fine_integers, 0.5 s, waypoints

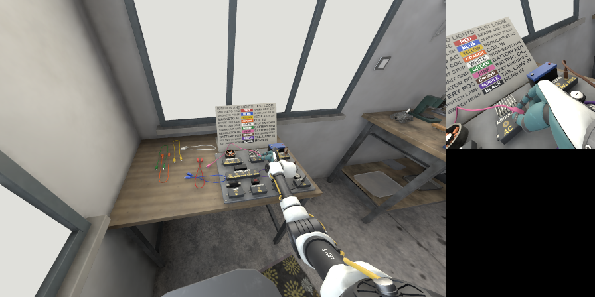R 663 -412 54, 68 47 -56, 59 -80 4, 0, tips 17 37 124, 16 59 125, 6 45 63, -10 43 56, -22 42 51. Base. Camera 77 -10 666, 74 -20 -64, -25 -97 1
66280,-41171,5375,-24313,-8316,-13129,40,1743,3661,12411,1589,5907,12547,640,4493,6280,-1014,4321,5565,-2206,4186,5101,0,0,0

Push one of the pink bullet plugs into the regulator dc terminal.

66464,-41394,4994,-24307,-8309,-13147,0,1628,4552,12125,1692,4892,12194,632,4521,6361,-1032,4356,5586,-2167,4189,5114,44,14,0
